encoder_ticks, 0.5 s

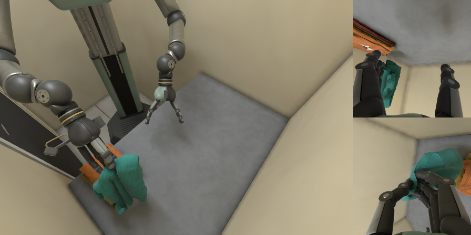R joints 43 19 -38 81 -32 -47 -141, 776 -64 327, 74 27 -61, -45 -48 -75, 0, tips 0 -5 144, 23 15 144, 0 12 151, -23 1 144. L joints 8 29 -22 102 -36 -44 -35, 588 154 171, 60 -30 -74, 32 94 -12, 126, tips 0 76 145, 23 -74 147, 0 -74 147, -23 -74 147. Torso joints 940. Base. Camera 997 56 785, -53 20 -82, 38 93 -2
2535,2261,1612,2969,1683,1510,445,0,0,-5,144,23,15,144,0,12,151,-23,1,144,2137,2382,1793,3209,1636,1547,1655,126,0,76,145,23,-74,147,0,-74,147,-23,-74,147,940,0,0,2048

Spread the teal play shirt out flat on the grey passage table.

2523,2272,1592,2987,1738,1511,408,0,0,8,137,23,15,144,0,-8,142,-23,0,143,2137,2382,1793,3208,1636,1547,1655,126,0,75,146,23,-73,147,0,-74,147,-23,-73,147,940,0,0,2048
